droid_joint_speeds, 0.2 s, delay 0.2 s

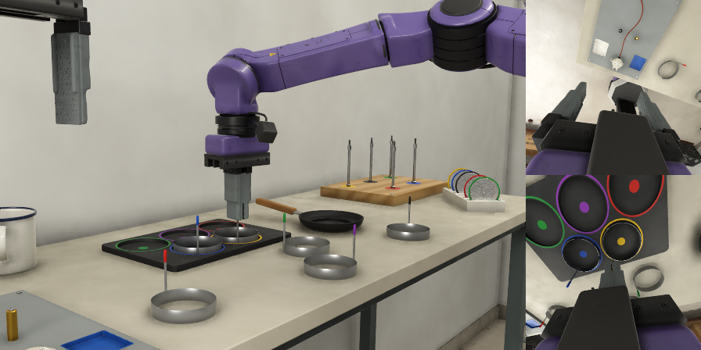R joints 107 11 53 53 98 90 -164, 644 -130 63, 0 0 -100, -20 -98 0, 2. L joints 157 51 32 98 -21 -107 67, 480 338 235, 0 0 -100, 12 -99 0, 94. Torso joints 654. Camera 55 592 250, 59 -79 -14, -80 -60 1

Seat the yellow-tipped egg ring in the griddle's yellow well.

[0.00, 0.00, 0.00, 0.00, 0.00, 0.00, 0.00, 0.68, 0.00, 0.00, 0.00, 0.00, 0.00, 0.00, 0.00, 0.00, 0.000]
